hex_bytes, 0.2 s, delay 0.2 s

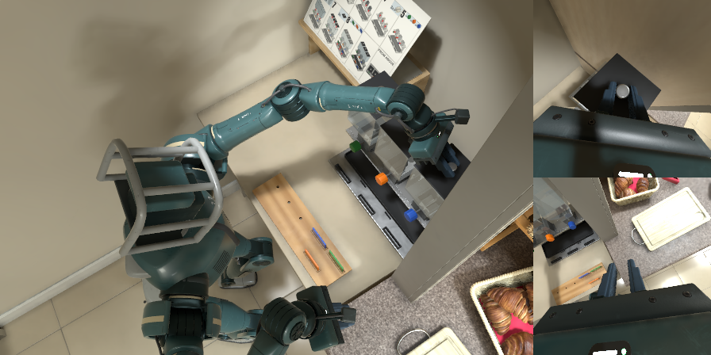R 62 949 123, 56 82 14, 26 -1 -97, 20. L 323 931 443, 56 73 -38, -51 -6 -86, 22. Base. Camera 1392, -10 90 42, 99 11 0

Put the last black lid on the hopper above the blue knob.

800800800800800800D0C7C47F083A7F28097F9FF9800800800
